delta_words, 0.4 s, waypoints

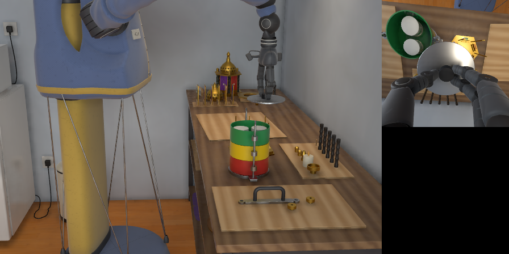R 292 402 1791, 1 100 1, -7 -1 100, 26, tips 0 -25 176, 15 24 178, -15 23 177. Base. Camera 677, 0 29 96, 100 0 0

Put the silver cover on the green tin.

R left 35 up 17 near 93 tipaway 0 close 14t500509497i500491497m500494498
